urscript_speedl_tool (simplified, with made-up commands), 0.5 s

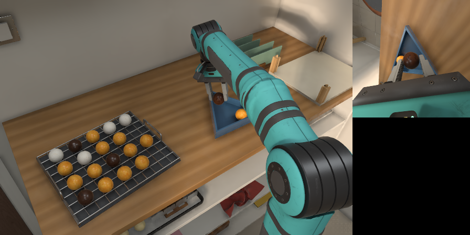R 162 656 802, 26 96 -11, -89 28 35, 42. Camera 781, 1 69 73, 100 -2 0

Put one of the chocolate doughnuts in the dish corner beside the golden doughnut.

speedl(in_tool([-0.128, -0.139, 0.092, 0.19, 0.07, 0.16]), a=5)
rq_move(158)
